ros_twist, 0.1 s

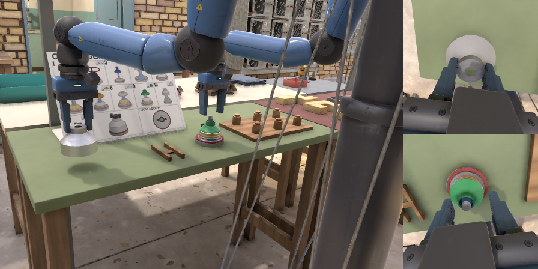R 423 -6 107, 0 0 -100, 0 -100 0, 57. L 407 422 114, 0 0 -100, 1 -100 0, 42. Base. Camera -408 623 379, 77 -55 -33, -56 -82 6

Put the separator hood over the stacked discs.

right_twist: {linear: {x: 0.145, y: -0.144, z: -0.014}, angular: {x: 0.00, y: 0.01, z: 0.09}}
right_gripper: {position: 0.074}
left_twist: {linear: {x: 0.000, y: -0.139, z: 0.154}, angular: {x: 0.00, y: 0.00, z: 0.00}}
left_gripper: {position: 0.031}
cmd_vel: {linear: {x: 0.000, y: 0.000}, angular: {z: 0.00}}
